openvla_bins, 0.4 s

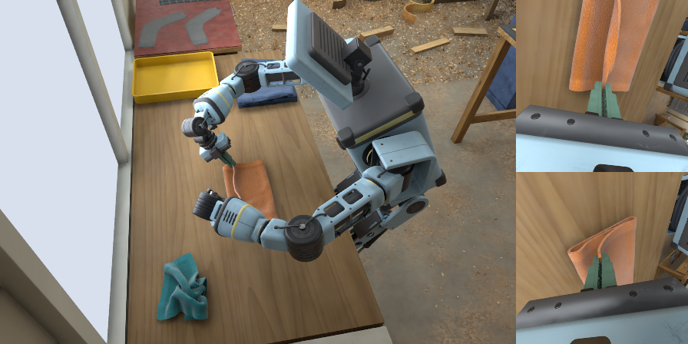R -99 -32 1554, 58 60 55, 81 -51 -30, 3. L -49 162 1384, 48 29 83, 81 -50 -30, 4. Base. Camera 1198, 0 -66 -75

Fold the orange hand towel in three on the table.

114 134 133 132 137 120 4 124 133 132 130 138 119 6 128 128 128
